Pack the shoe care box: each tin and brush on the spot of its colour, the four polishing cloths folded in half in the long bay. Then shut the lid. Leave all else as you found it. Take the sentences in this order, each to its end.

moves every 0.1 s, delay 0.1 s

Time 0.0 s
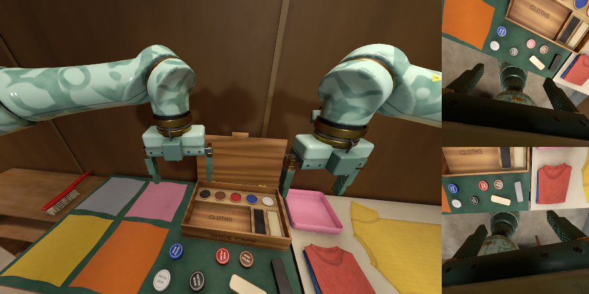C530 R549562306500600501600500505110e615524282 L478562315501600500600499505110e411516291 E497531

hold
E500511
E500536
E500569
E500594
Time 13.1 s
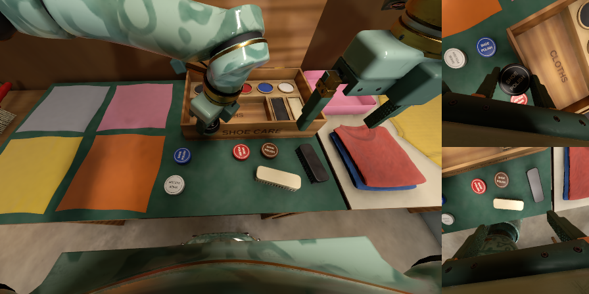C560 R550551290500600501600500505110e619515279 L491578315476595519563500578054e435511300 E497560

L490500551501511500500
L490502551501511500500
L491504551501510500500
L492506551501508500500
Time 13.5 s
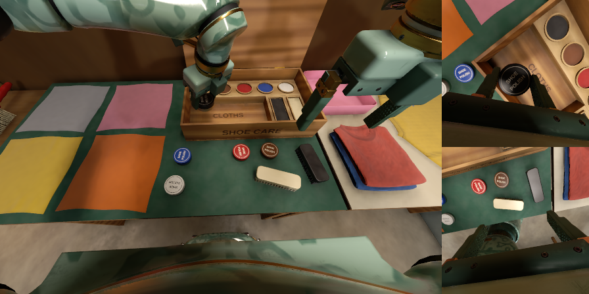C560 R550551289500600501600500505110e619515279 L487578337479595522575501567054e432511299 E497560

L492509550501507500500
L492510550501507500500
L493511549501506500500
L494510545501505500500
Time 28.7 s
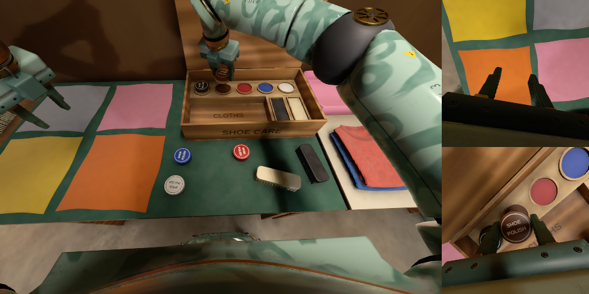C560 R503583373514595526589500453055e547530307 L402567309480598506531500595049e369516249 E497560

hold
hold
R500500500
R500501500
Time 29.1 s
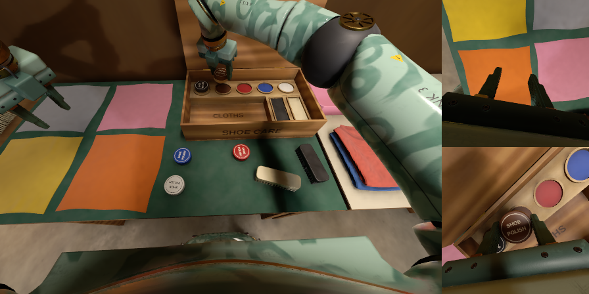C560 R503584375514595527589500454055e544531307 L402567309480598506531500595049e368516249 E497560

R501502500
R502503499
R502504499
R502504499
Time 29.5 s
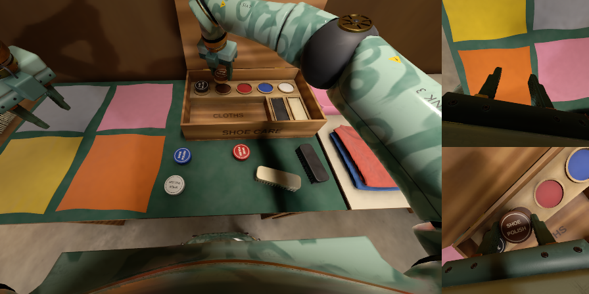C560 R503585375514595527589500454055e544532307 L402567309480598506531500595049e368516249 E497560

R502505499
R502505499
R502505499
R502505499
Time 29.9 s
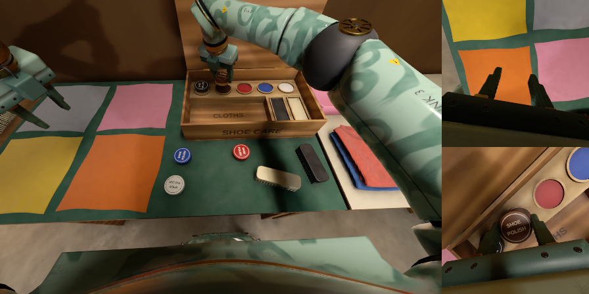C560 R504587375514595528589500454055e545533307 L402567309480598506531500595049e368516249 E497560

R502505499
R502505500
R502504500
R501505499
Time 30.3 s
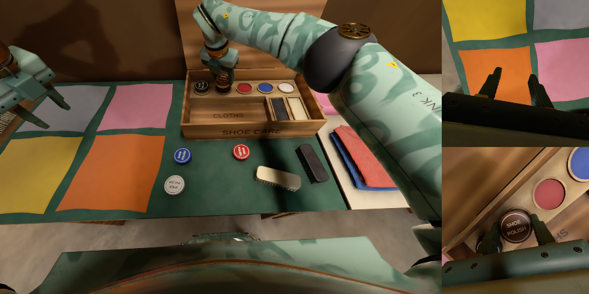C560 R504590375514595527589500454055e546534307 L402567309480598506531500595049e368516249 E497560

R501505499
R501505499
R501505499
R501505499
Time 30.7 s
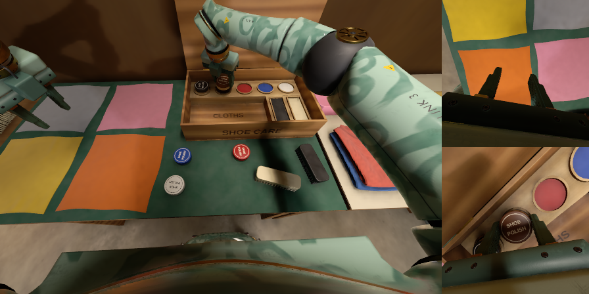C560 R505592375514595528589500454055e547535307 L402567309480598506531500595049e368516249 E497560

R500505500
R500505500
R500505499
R500505499
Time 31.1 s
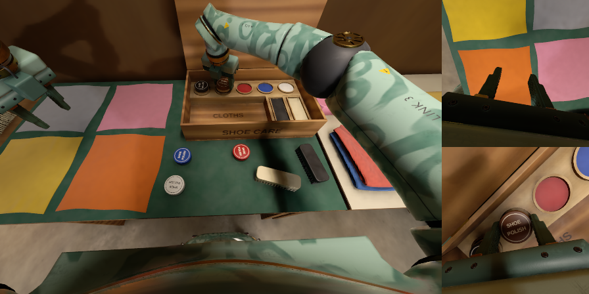C560 R505595375514595527589500454055e546537307 L402567309480598506531500595049e368516249 E497560

R500505499
R500499499
hold
hold
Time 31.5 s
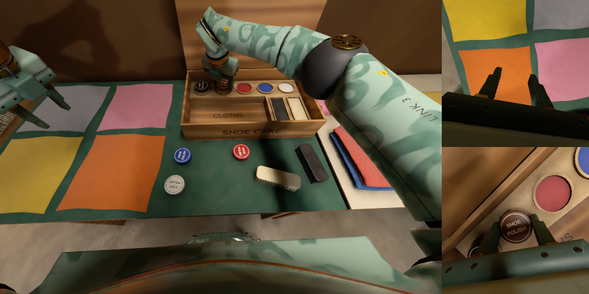C560 R505596375514595528589500454055e547537307 L402567309480598506531500595049e368516249 E497560

hold
hold
hold
R500499500500500500510
hold
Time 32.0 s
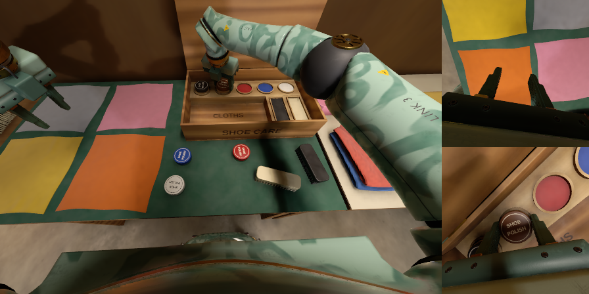C560 R505596375514595528589500454055e547537307 L402567309480598506531500595049e368516249 E497560

hold
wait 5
R500494499
R501488498
R501476497
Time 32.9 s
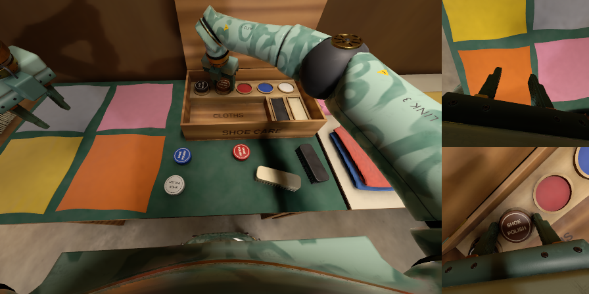C560 R505595375514595527589500454065e546537307 L402567309480598506531500595049e368516249 E497560

R501466495
R503462484
R505466471500500500503
R509479459
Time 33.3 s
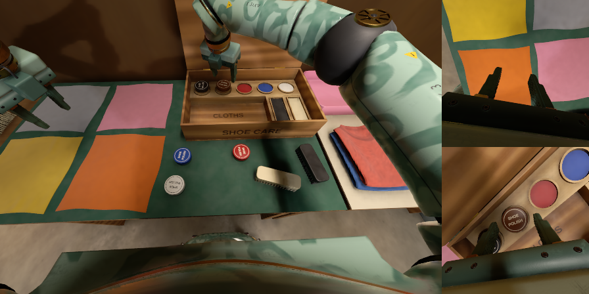C560 R505583372514595528589500454065e551529308 L402567309480598506531500595049e369516249 E497560

R511491452499500500503
R511498448e537496498
R511499448
R511500447
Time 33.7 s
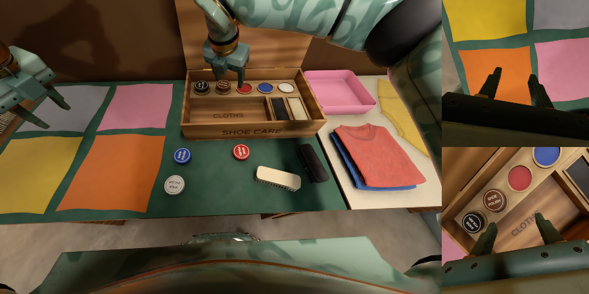C560 R509577353514595528589501454070e567523308 L402567309480598506531500595049e368516249 E497560

R511499447499500500504
R511500447
R511500447499500499503
R511500448e512502498
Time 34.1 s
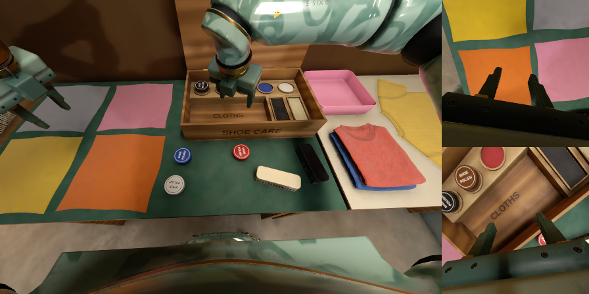C560 R513577332513595528589501454074e577521306 L402567309480598506531500595049e368516249 E497560

R510503449e509505499
R509517456
R506529466
R503538480
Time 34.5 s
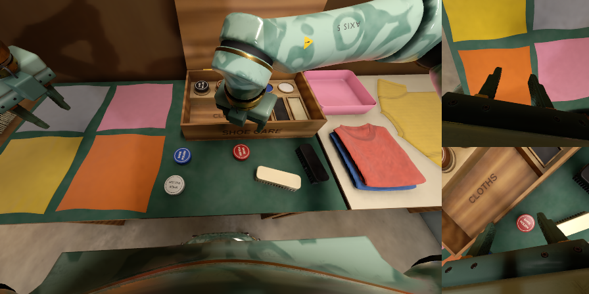C560 R517580312514595528589500454077e581523305 L402567309480598506531500595049e368516249 E497560

R501537492
R501528498
R500517499
R500508499
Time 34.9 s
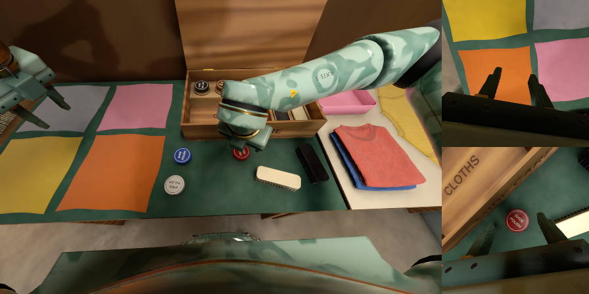C560 R518594307515595528589500454077e580532306 L402567309480598506531500595049e368516249 E497560

hold
R500500500500500501500
hold
hold
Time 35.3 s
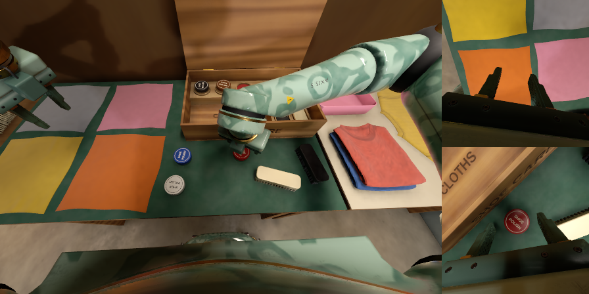C560 R518596307514595527589500454077e580533306 L402567309480598506531500595049e368516249 E497560

R500502499
R501506499
R501511500
R501516500500500500496
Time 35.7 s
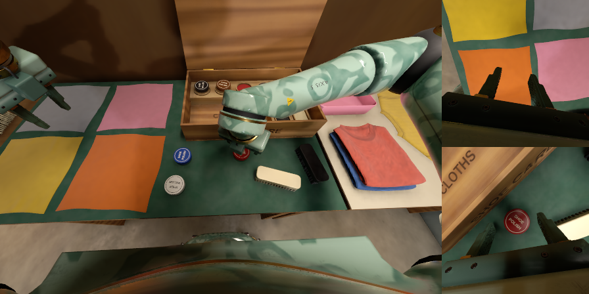C560 R518598307514595527589500454077e580534306 L402567309480598506531500595049e368516249 E497560

R501519499
R500519499500500500495e497506501
R500514499e497502501
R500508500
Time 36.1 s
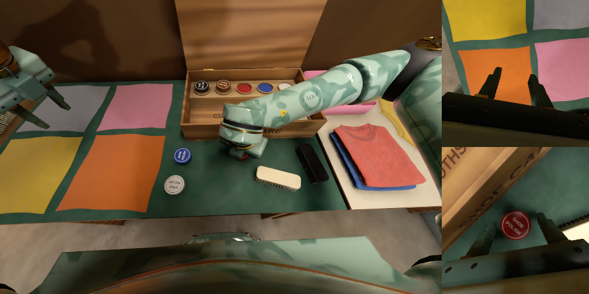C560 R518605307514595527589500454077e579538306 L402567309480598506531500595049e368516249 E497560

hold
hold
R500500499
R500500499500500500488
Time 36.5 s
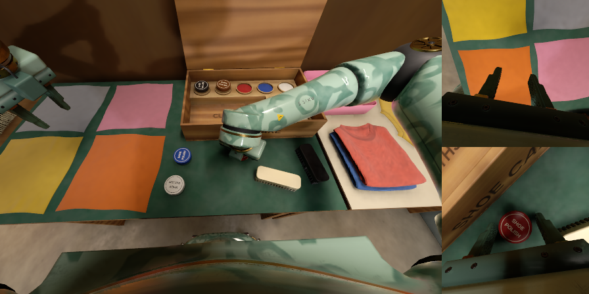C560 R518607307514595527589500454072e579538306 L402567309480598506531500595049e368516249 E497560

hold
hold
hold
R500499500500500500488
hold
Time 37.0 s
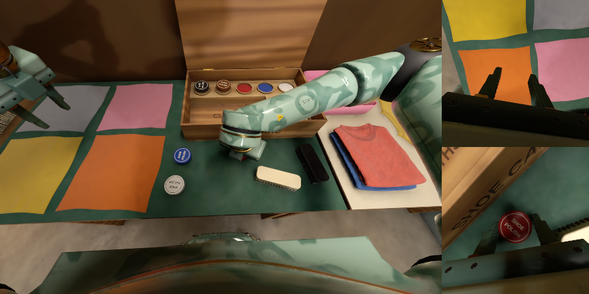C560 R518607307514595527589500454055e579538306 L402567309480598506531500595049e368516249 E497560

hold
hold
R500500499500500500491
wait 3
R501494500
R501488500
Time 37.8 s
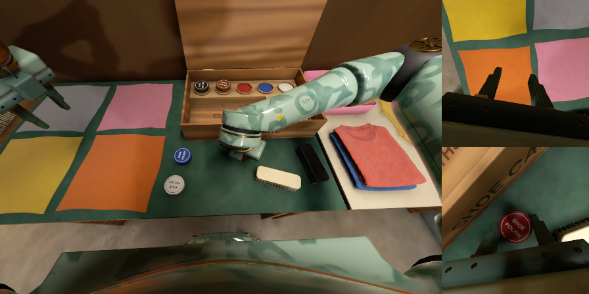C560 R518607307514595527589500454055e579538306 L402567309480598506531500595049e368516249 E497560

R500477499
R500467499
R500457499
R500452502
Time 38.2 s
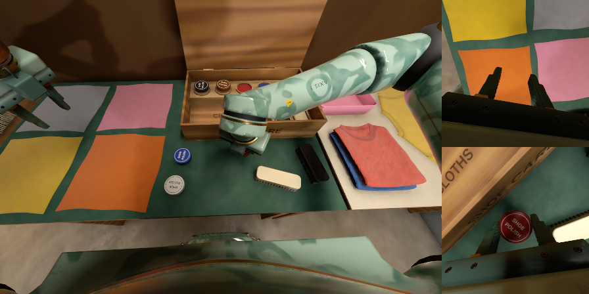C560 R518597307514595527589500454055e580532306 L402567309480598506531500595049e368516249 E497560

R501455513
R503462525e508478494
R504475537e508487495
R504488545e506494497
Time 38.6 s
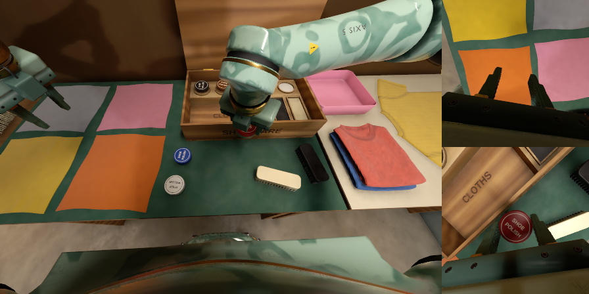C560 R519579314514595527589500454055e583521304 L402567309480598506531500595049e368516249 E497560

R505496550e502499499
R505498552e499502501
R505500551e496504502
R505503551
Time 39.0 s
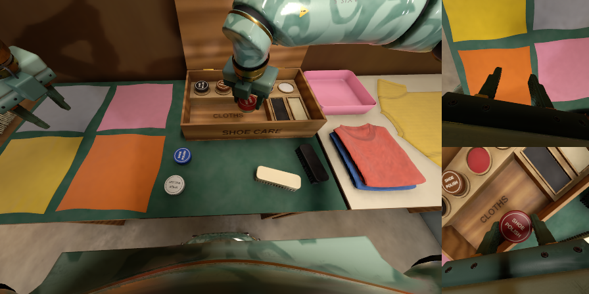C560 R521577334514595526589500454055e584519304 L402567309480598506531500595049e368516249 E497560

R506506550
R506508550
R506510550
R506511549
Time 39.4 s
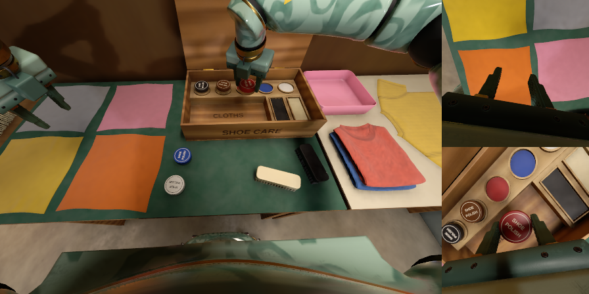C560 R524580355514596526589500454055e580522305 L402567309480598506531500595049e368516249 E497560

R506510544
R505508537
R504506526
R502504516
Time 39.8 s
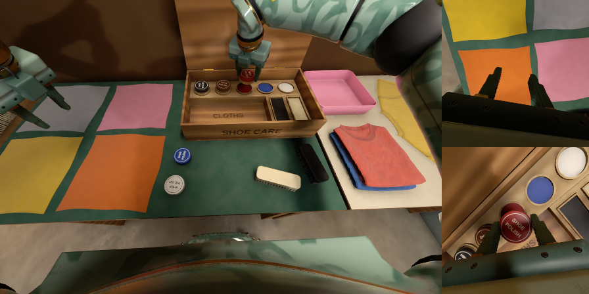C560 R526584372514595526589500454055e571526307 L402567309480598506531500595049e368516249 E497560

R501501508
hold
hold
R500500499
hold
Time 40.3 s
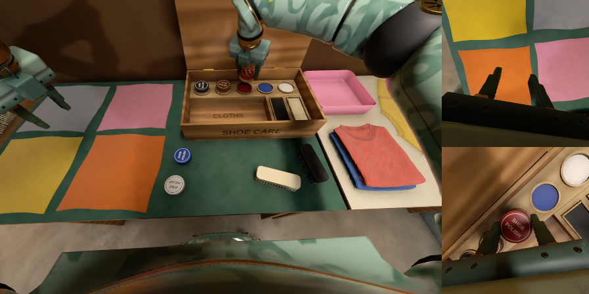C560 R526584376514595527589500454055e568528308 L402567309480598506531500595049e368516249 E497560

hold
R500500499
R500501499
R500502500
R499504500
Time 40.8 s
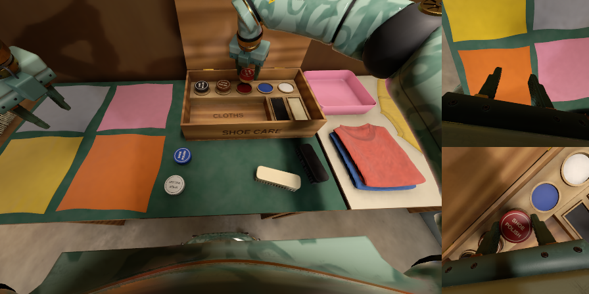C560 R526585376514595527589500454055e568528308 L402567309480598506531500595049e368516249 E497560

R499505499
R500505498
R500505499
R500505499
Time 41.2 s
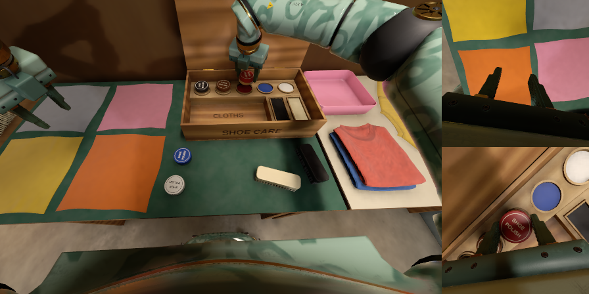C560 R526588375514595527589500454055e568529308 L402567309480598506531500595049e368516249 E497560

R499505499
R499505499
R499505499
R500505499
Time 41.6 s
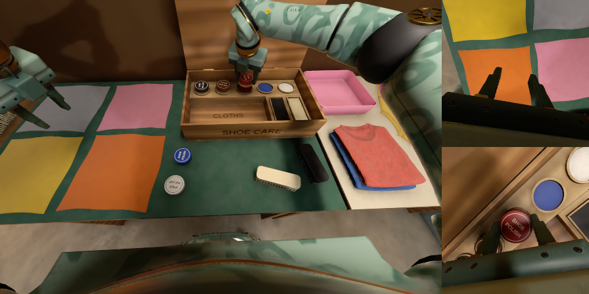C560 R526590375514595527589500454055e568530308 L402567309480598506531500595049e368516249 E497560

R500505499
R500505499
R500505499
R500505499
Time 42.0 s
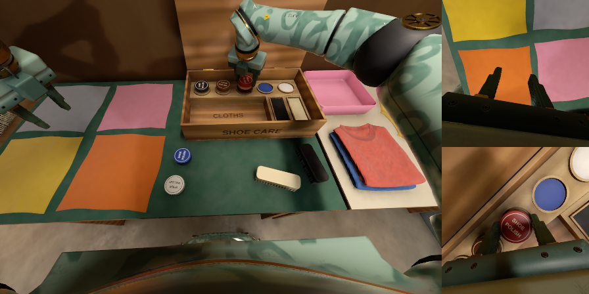C560 R526592375514595527589500454055e568532308 L402567309480598506531500595049e368516249 E497560

R500505499
R500505500
R500505500
R500505499
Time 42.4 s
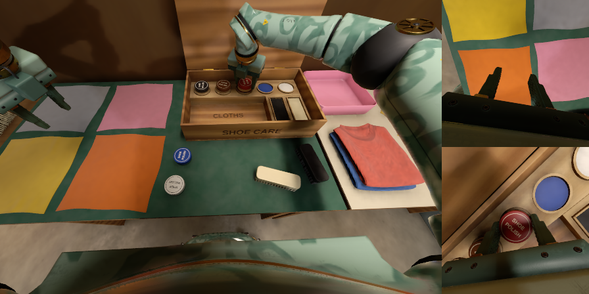C560 R526595375514595527589500454055e567533308 L402567309480598506531500595049e368516249 E497560

R500505499
R501505499
R500499499
hold
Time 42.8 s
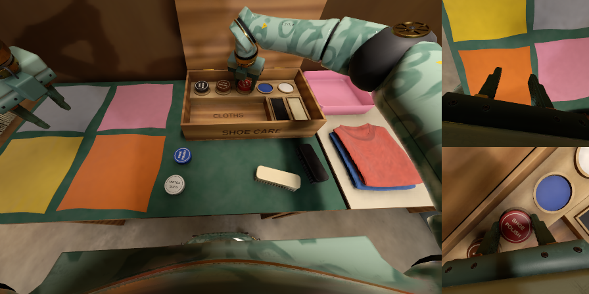C559 R526596376514595528589500454055e567534309 L402567309480598506531500595049e368516250 E497560

R500499500
hold
hold
hold
R501499500500500500510
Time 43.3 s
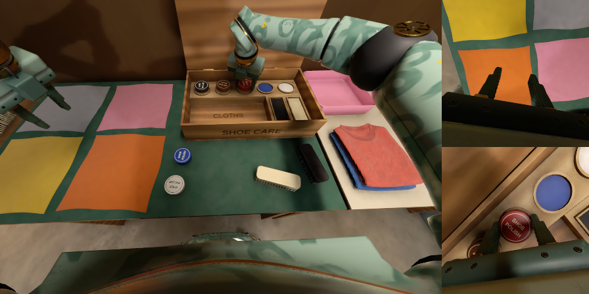C560 R526596375514595527589500454055e567534308 L402567309480598506531500595049e368516249 E497560

R501499500500500500509
hold
hold
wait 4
R500494499
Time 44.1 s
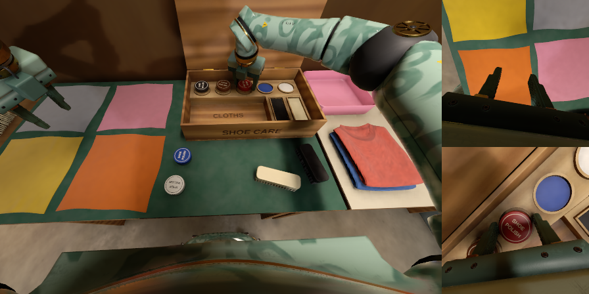C560 R526596375514595527589500454064e567534308 L402567309480598506531500595049e368516249 E497560

R500488498
R500476497
R499467495
R492462486500499500500
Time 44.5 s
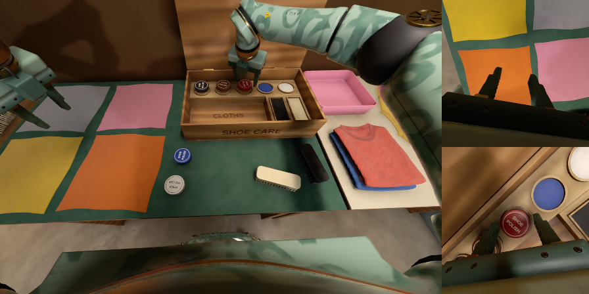C560 R526589375514595527589500454064e568531308 L402567309480598506531500595049e368516249 E497560

R485466476500498500503
R477478467500497500500
R471491461500496500500
R468498458500496500500
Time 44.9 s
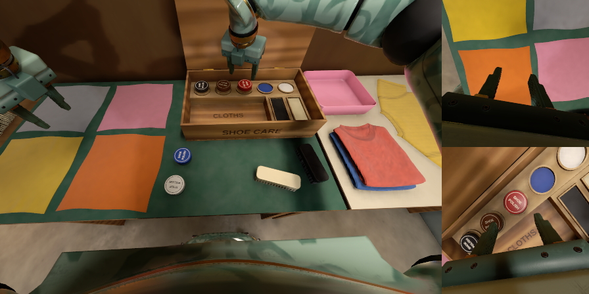C560 R518578364513595528590500457067e570522307 L402567309480598506531500595049e368516249 E497560

R467500457500496500503
R468500457499496500500
R468499458499495500500e485500501
R467499458500495500500
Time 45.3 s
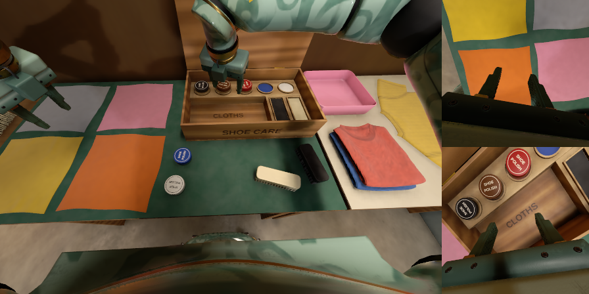C560 R505578347512595529593500463070e567519307 L402567309480598506531500595049e368516249 E497560

R467500458500496500504
R468499458499496500500
R468499458499496500500
R469499457500496500500
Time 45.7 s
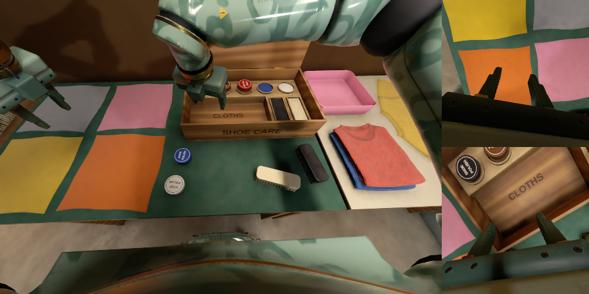C560 R491578330510595530595500469074e559519307 L402568309480598506531500595049e368516249 E497560

R468499458500495500503
R468500458500495500500
R469503459499496501500e469506495
R474516465499497501500
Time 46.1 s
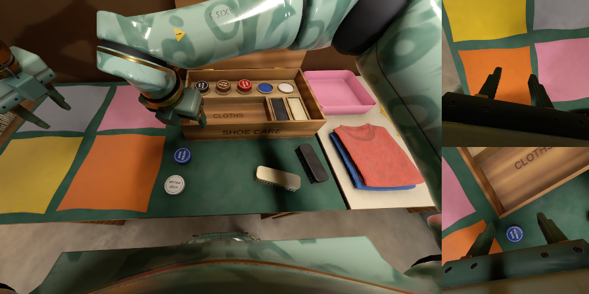C560 R476578310508595531597500475077e543518305 L402567309480598506531500595049e368516250 E497560

R480530474500497500500
R489537485
R496536493
R500528499
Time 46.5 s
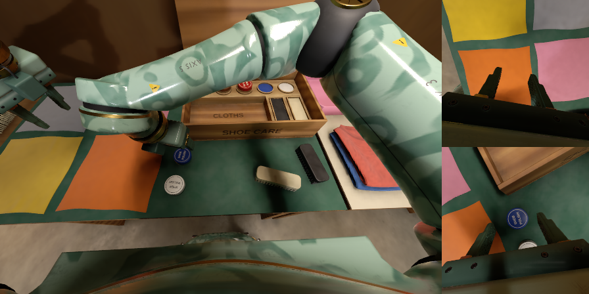C560 R471590303507595531598499478077e536524304 L402567309480598506531500595049e369516249 E497560

R501518500
hold
R500502499
hold
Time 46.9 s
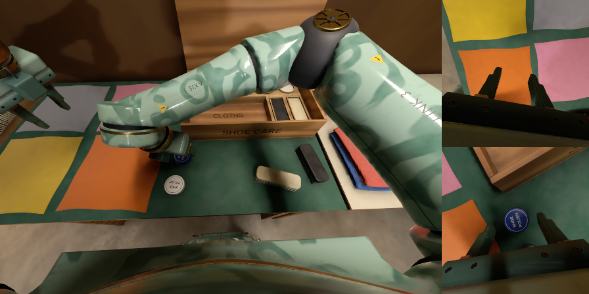C560 R470597303507595531598500478077e535529304 L402567309480598506531500595049e368516249 E497560

hold
R501502500
R501505501
R501511501
R501516502500500500496e502515501
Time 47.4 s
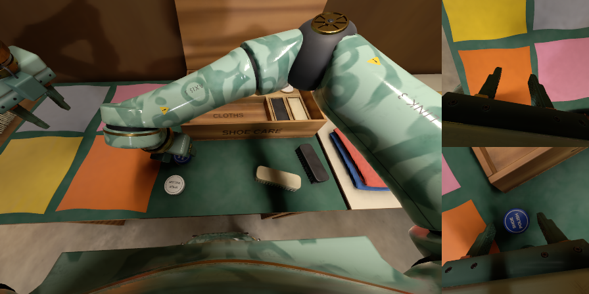C560 R471598304507595531598500478077e535530304 L402567309480598506531500595049e368516249 E497560

R501519501
R501519501500500500495
R500514500
R500508499
